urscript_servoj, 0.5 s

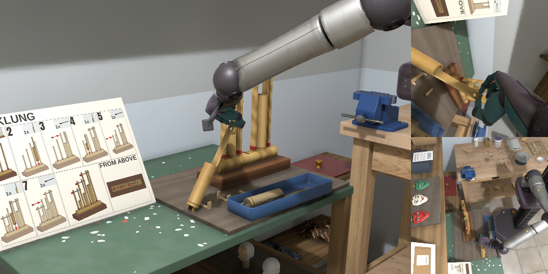R joints -90 86 -58 71 3 52 43, 479 346 215, 11 -75 -66, 99 12 2, 7, tips 18 31 107, 18 61 108, 7 44 66, -10 41 60, -21 40 54. Torso joints 888. Camera -512 1214 537, 76 -60 -26, -61 -79 1
servoj([-1.5638, 1.4986, -1.0111, 1.2404, 0.0447, 0.9138, 0.7529])
rq_move(237)
set_thumb([0.018, 0.031, 0.107])
set_index([0.018, 0.061, 0.108])
set_middle([0.007, 0.044, 0.066])
set_ring([-0.010, 0.041, 0.060])
set_little([-0.021, 0.040, 0.054])
set_torso([0.888])

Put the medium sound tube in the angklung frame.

servoj([-1.5543, 1.5093, -1.0808, 1.1028, -0.1338, 1.2077, 0.5713])
rq_move(246)
set_thumb([0.018, 0.033, 0.105])
set_index([0.018, 0.057, 0.107])
set_little([-0.021, 0.040, 0.055])
